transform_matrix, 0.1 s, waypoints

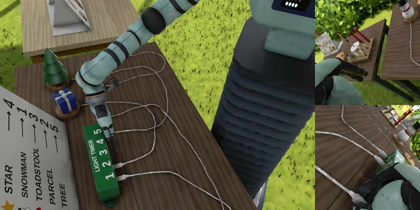R 420 -458 47, 0 0 -100, 72 69 0, 9, tips 15 29 104, 21 50 107, 6 51 106. L 393 209 308, 0 0 -100, -100 0 0, 81, tips 13 10 103, 18 -89 104, 3 -90 105. Base. Camera 855 -113 777, -63 -25 -74, -40 92 3
right matrix: -0.691 0.723 0.002 0.420 0.723 0.691 0.000 -0.458 -0.002 0.001 -1.000 0.047; gripper: 0.009; thumb: 0.015 0.029 0.104; index: 0.021 0.050 0.107; middle: 0.006 0.051 0.106
left matrix: 0.000 -1.000 -0.003 0.393 -1.000 0.000 0.000 0.209 0.000 0.003 -1.000 0.308; gripper: 0.081; thumb: 0.013 0.010 0.103; index: 0.018 -0.089 0.104; middle: 0.003 -0.090 0.105
base: 0.000 0.000 0.000

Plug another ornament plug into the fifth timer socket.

right matrix: -0.678 0.735 -0.001 0.420 0.735 0.678 -0.003 -0.458 -0.001 -0.003 -1.000 0.047; gripper: 0.012; thumb: 0.015 0.028 0.104; index: 0.021 0.052 0.106; middle: 0.006 0.053 0.106
left matrix: 0.000 -1.000 -0.002 0.394 -1.000 0.000 0.000 0.207 0.000 0.002 -1.000 0.308
